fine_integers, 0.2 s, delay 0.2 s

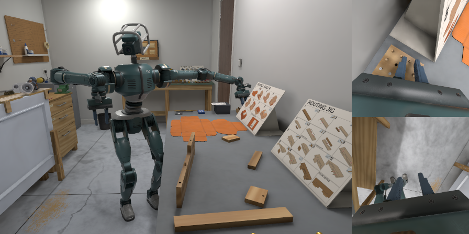R 469 -351 149, 0 -1 -100, -2 -100 1, 40. L 380 756 75, 50 -10 -86, -19 -98 0, 20. Base. Camera 1588 -570 472, -83 48 -27, 50 86 -2
46862,-35089,14894,31321,-336,-21,4021,37974,75638,7453,29679,-2839,8127,2022,0,0,0

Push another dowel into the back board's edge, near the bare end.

46865,-35084,14890,31321,-336,-23,4021,38002,75425,4825,29749,-2862,8082,2022,1,-5,-1
